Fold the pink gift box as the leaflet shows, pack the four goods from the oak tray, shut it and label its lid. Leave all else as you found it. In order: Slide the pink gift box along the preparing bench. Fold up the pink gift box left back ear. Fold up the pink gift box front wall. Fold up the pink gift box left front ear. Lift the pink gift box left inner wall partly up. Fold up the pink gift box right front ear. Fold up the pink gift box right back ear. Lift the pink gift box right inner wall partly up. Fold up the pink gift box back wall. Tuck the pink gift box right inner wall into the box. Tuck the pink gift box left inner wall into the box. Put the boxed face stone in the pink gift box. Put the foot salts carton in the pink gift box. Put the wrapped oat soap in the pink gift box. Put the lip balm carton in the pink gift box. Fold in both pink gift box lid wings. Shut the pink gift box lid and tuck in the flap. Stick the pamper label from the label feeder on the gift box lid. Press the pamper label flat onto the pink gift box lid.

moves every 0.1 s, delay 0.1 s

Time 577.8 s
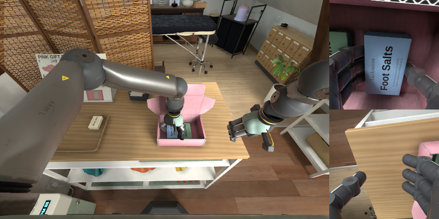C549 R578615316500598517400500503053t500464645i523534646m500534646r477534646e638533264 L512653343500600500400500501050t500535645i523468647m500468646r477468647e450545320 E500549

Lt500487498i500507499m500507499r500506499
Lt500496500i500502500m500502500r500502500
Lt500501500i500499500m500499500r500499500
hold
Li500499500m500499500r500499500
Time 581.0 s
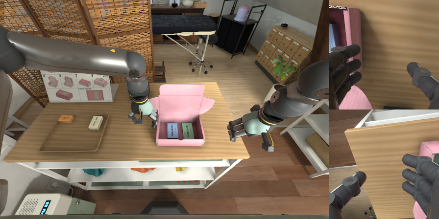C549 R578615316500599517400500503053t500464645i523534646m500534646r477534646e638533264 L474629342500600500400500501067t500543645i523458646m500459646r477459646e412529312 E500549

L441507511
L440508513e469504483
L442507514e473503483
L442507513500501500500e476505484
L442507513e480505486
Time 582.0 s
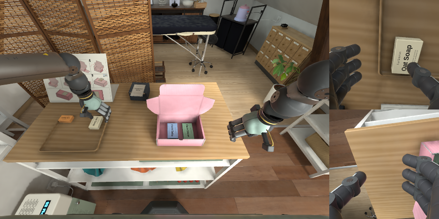C549 R578615316500598517400500503053t500464645i523534646m500534646r477534646e638533264 L411637357500600500400500502067t500543645i523458646m500459646r477459646e382535295 E500549

Le500503501
hold
hold
L501499499
hold
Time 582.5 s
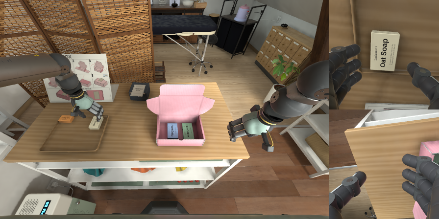C549 R578615316500599517400500503053t500464645i523534646m500534646r477534646e638533264 L403639359500600500400500502067t500543645i523458646m500459646r477459646e380538294 E500549

L500507499t500498500i500501500m500501500r500501500
L501520500t500494499i500503500m500503500r500503500
L501527501500501500500t500498500i500501500m500501500r500501500e503520507
L500525500t500501500e502519505
L500520499t500502500e502514504
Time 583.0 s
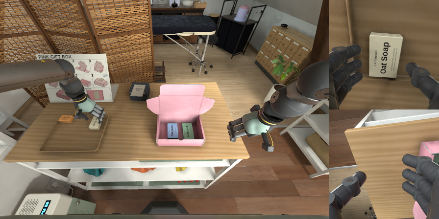C549 R578615316501598517400500503053t500464645i523534646m500534646r477534646e638533264 L403646360500600500400500503062t500540644i523460646m500460646r477460646e381542296 E500549

L500514499
L500507499
L500503498
hold
hold
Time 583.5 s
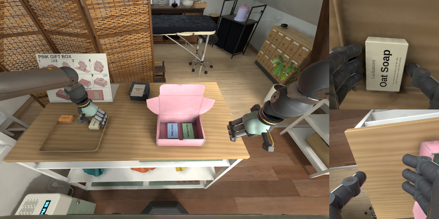C549 R578615316501598517400500503053t500464645i523534646m500534646r477534646e638533264 L403653360500600500400500503064t500542645i523459646m500460646r477460646e382546297 E500549

Lt500498500i500502500m500502500r500502500
Lt500495500i500505500m500505500r500505500
hold
L500500499t500495500i500505500m500505500r500505500
Lt500495500i500505500m500505500r500505500
Lt500495500i500505500m500505500
Lt500495500i500505500m500505500r500504500
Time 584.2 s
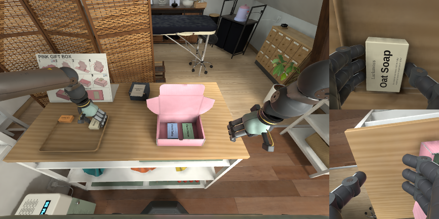C549 R578615316501598517400500503053t500464645i523534646m500534646r477534646e638533264 L403653360500600500400500503054t500537645i523465646m500465646r477466646e382546297 E500549

Lt500499500i500505500m500505500r500504500
Li500500501m500501500r500499500
Lt500493499i500502500m500502500r500502500
Lt500486497i500505499m500505499r500504499
Lt500482496i500508498m500508498r500508499
hold
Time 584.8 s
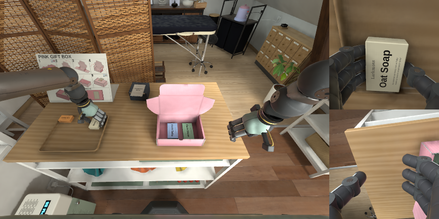C549 R578615316501599517400500503053t500464645i523534646m500534646r477534646e638533264 L403653360500600500400500503047t500533645i523468647m500468647r477468646e382546297 E500549

Lt500484496i500510498m500510498r500510498
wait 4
L500497499
L500490499
L500481499
L500471499
L501467498
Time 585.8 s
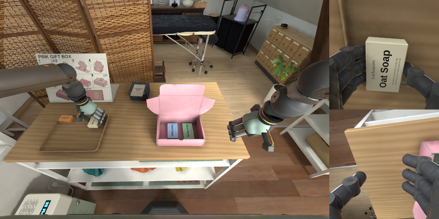C549 R578615316501599517400500503053t500464645i523534646m500534646r477534646e638533264 L403648359500600500400500503046t500533644i523469646m500469646r477469646e381545296 E500549

L501477499
L500491499
hold
hold
L511483496
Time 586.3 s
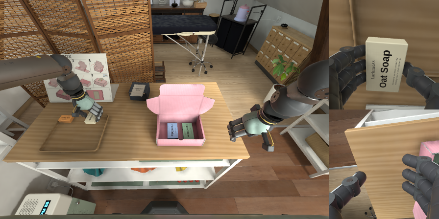C549 R578615316501599517400500503053t500464645i523534646m500534646r477534646e638533264 L403640360500600500400500503046t500533644i523469646m500469646r477469646e380541294 E500549

L524469492
L539473489e507487504
L551488485e512492510
L557496484e516495514
L558497485500499500500e523488517
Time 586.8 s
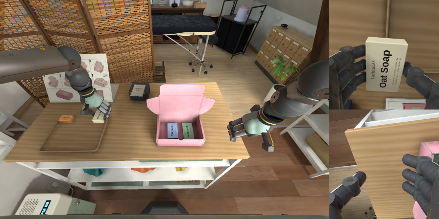C549 R578615316501598517400500503053t500464645i523534646m500534646r477534646e638533264 L422631355500600500400500503046t500533644i523469646m500469646r477469646e382536296 E500549

L557497485e525489518
L557496484e527493519
L556497483e528497519
L557496484e532498520
L558496486e537499521
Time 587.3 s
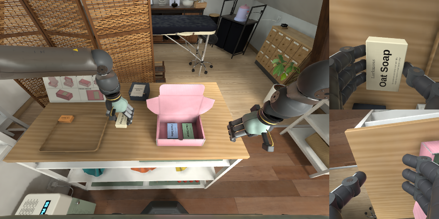C549 R578615316501599517400500503053t500464645i523534646m500534646r477534646e638533264 L452630346500600500400500502046t500533644i523469646m500469646r477469646e395532304 E500549

L557497490e540499520
L557499494e546497519
L558500497e552492516
L558499499e555495514
L558499500e553500511
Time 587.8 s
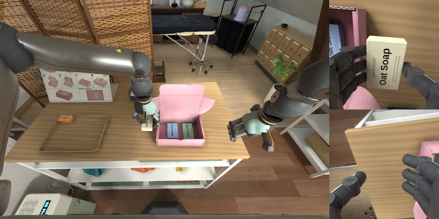C549 R578615316501599517400500503053t500464645i523534646m500534646r477534646e638533264 L484629342500600500400500502046t500533644i523469646m500469646r477469646e418529314 E500549

L557500501e554504508
L557500501
L558499501501499500500
L557501500
L551510500
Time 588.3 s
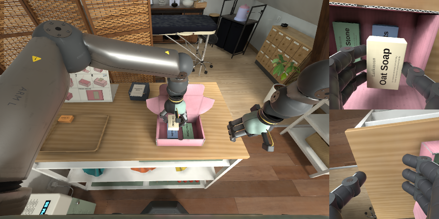C549 R578615316501599517400500503053t500464645i523534646m500534646r477534646e638533264 L516630343499600500400499501046t500533644i523469646m500469646r477469646e448531318 E500549

L540519500
L522530500
L506537500
L499534500
L498525499
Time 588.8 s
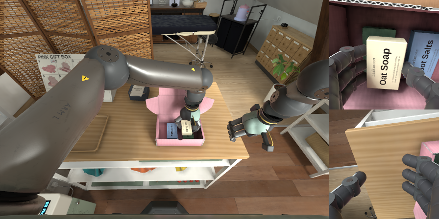C549 R578615316500598517400500503053t500464645i523534646m500534646r477534646e637532264 L530644343499600500400499501046t500533644i523469646m500469646r477469646e467542316 E500549

L499512498
hold
Lm500508499r500508499
hold
Lt500487497i500506499m500506499r500506499
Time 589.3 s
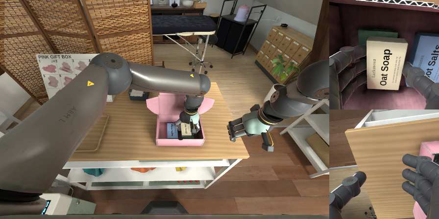C549 R578615316500598517400500503053t500464645i523534646m500534646r477534646e638533264 L530648344500600500400500501046t500533644i523470646m500470646r477470646e468546317 E500549

Lt500496500i500502500m500502500r500502500
Lt500501500i500499500m500499500r500499500
hold
Li500499500m500499500r500499500
L498500499t500500499i500499500m500499500r500499500
Lt500502500i500497500m500497500r500497500
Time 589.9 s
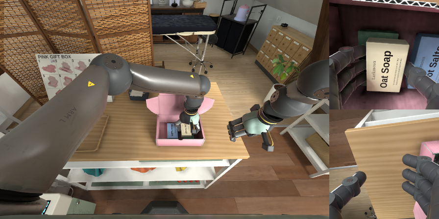C549 R578615316500599517400500503053t500464645i523534646m500534646r477534646e637532264 L530649343500600500400500501049t500536645i523468646m500468646r477468646e467546316 E500549

Lt500506500i500491500m500492500r500493500
Lt500507500i500490500m500490500
Lt500505501i500490501m500490501
Lt500504501i500493501m500492501r500497501
hold
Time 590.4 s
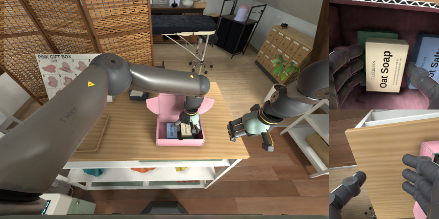C549 R578615316500598517400500503053t500464645i523534646m500534646r477534646e638532264 L530649343500600500400500501062t500540644i523461646m500461646r477462646e467546317 E500549

Li500501500m500501500
Lt500502500i500503500m500504500
L498497499
L498481499r500498501
L498463499t500501500i500502500r500499500
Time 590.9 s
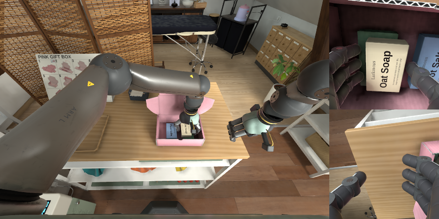C549 R578615316500598517400500503053t500464645i523534646m500534646r477534646e637532264 L530649343500600500400500501065t500542645i523459647m500459647r477461647e467546317 E500549

L496454498500501500500t500499500i500501500
L490458498500502500500
L470472498500507500500
L449487498499513500500t500499500e452482505
L437495498499516500500e444484503
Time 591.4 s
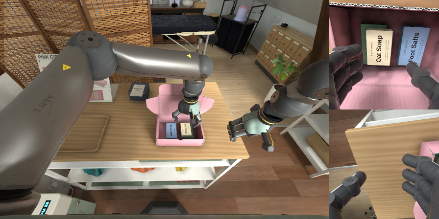C549 R578615316500598517400500503053t500464645i523534646m500534646r477534646e637532264 L521630343500600501400500509064t500542645i523460647m500460647r477460647e452532318 E500549

L436498497499517500500
L437500496500517500500
L438499497500516500500
L438499497500516500500e450493489
L438500498499516501500e452493486
